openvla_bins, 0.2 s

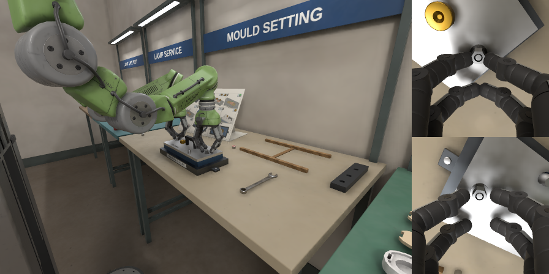R 10 42 749, 3 96 29, -94 -7 33, 20, tips 19 -18 147, 18 18 146, -18 18 147, -18 -18 146. L -133 -6 923, 3 96 29, -99 -1 13, 8, tips 18 10 144, 18 -14 146, -18 -6 143, -18 6 143. Base. Camera 325, -3 -96 -29

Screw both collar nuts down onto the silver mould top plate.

128 128 128 128 128 128 40 128 128 128 128 128 128 128 128 128 128 128 128 134 128 126 130 210 153 0 128 126 127 128 131 126 128 131 126 128 125 126 128 128 128
